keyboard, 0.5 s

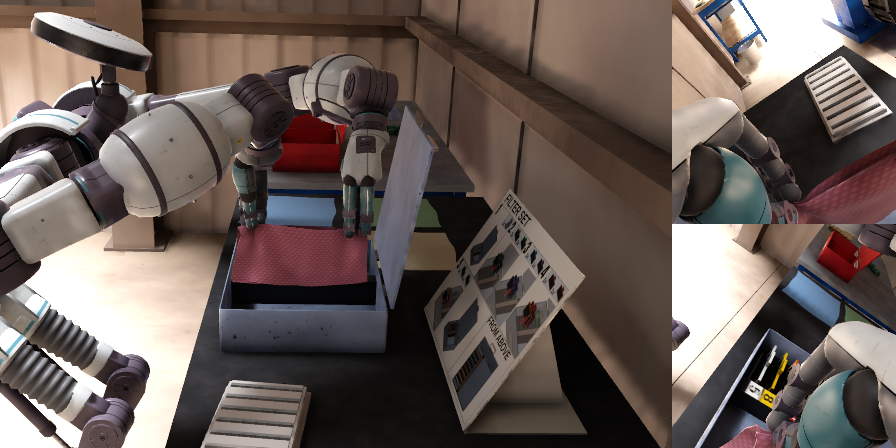R -138 452 1274, 0 100 -1, -4 1 100, 0, tips 20 57 150, 31 67 154, 6 68 153. L 49 457 1274, -1 100 1, -2 -1 100, 0, tips 22 -53 150, 32 -70 154, 6 -68 152. Base. Camera 1535, 1 34 94, 100 -3 0

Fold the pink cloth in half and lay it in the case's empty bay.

R> d1 f27 s18 L> f27 s19
